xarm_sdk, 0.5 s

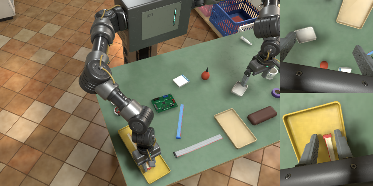R 680 -334 887, 26 2 -97, 7 -100 0, 31. L 586 240 1081, 0 0 -100, 0 -100 0, 110. Base. Camera 1041 -541 1965, -55 25 -80, 43 90 -1
right.set_servo_cartesian([680.2, -334.4, 886.9, 179.9, -15.1, 3.9])
right.set_gripper_position(238)
left.set_servo_cartesian([585.7, 240.2, 1081.2, -180.0, 0.1, 0.0])
left.set_gripper_position(850)
base.move(0.0, 0.0, 0.0)

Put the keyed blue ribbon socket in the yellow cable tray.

right.set_servo_cartesian([680.2, -334.1, 942.1, 180.0, -15.0, 4.0])
left.set_servo_cartesian([585.3, 240.3, 1081.5, -180.0, 0.0, 0.0])
base.move(0.1, 0.0, 0.0)
